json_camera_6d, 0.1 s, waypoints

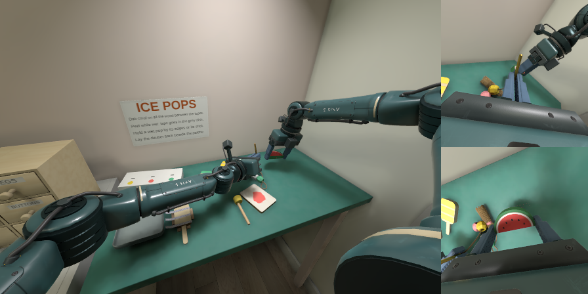R 236 39 628, -17 78 60, 96 -2 29, 78. L 136 36 561, 64 -27 72, 74 -1 -67, 4. Base. Camera 400, 0 -88 -48
{"right": {"position": [0.236, 0.039, 0.628], "rotation": [-0.244, -0.621, 0.745, 0.955, -0.023, 0.295], "gripper": 0.078}, "left": {"position": [0.136, 0.036, 0.561], "rotation": [-0.191, -0.963, -0.192, 0.744, -0.015, -0.668], "gripper": 0.004}, "base": [0.000, 0.000, 0.000]}

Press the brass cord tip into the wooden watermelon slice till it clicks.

{"right": {"position": [0.230, 0.029, 0.624], "rotation": [-0.273, -0.667, 0.694, 0.935, -0.013, 0.355], "gripper": 0.069}, "left": {"position": [0.136, 0.036, 0.561], "rotation": [-0.188, -0.963, -0.194, 0.744, -0.010, -0.668], "gripper": 0.000}, "base": [0.000, 0.000, 0.000]}
